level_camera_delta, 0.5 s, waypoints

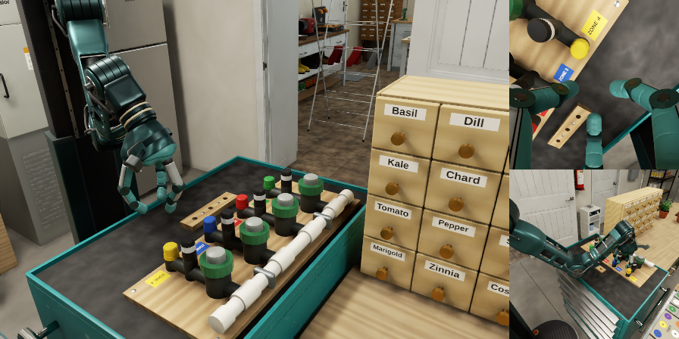R -199 381 682, 0 100 -1, -86 1 51, 42, tips 0 -29 152, 25 14 152, -26 15 152. Base. Camera 504, -2 42 91, 100 4 0

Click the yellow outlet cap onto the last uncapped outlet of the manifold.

done
